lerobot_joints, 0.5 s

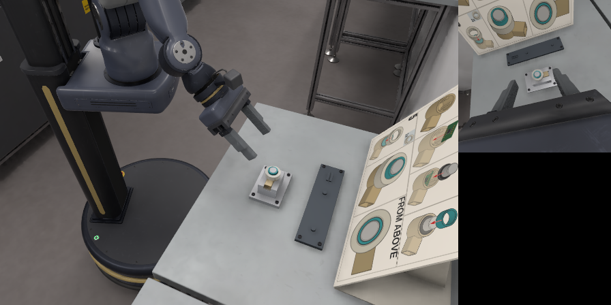R joints 54 31 111 -86 -24 -120, 412 -336 132, 67 -25 -70, -35 -94 0, 70. Torso joints 546. Camera 392 -854 633, -5 69 -72, 100 6 -1
{"j1.pos": 54.2, "j2.pos": 30.7, "j3.pos": 110.8, "j4.pos": -85.8, "j5.pos": -23.6, "j6.pos": -119.6, "grip.pos": 64, "t1.pos": 546.1}

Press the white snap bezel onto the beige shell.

{"done": true}
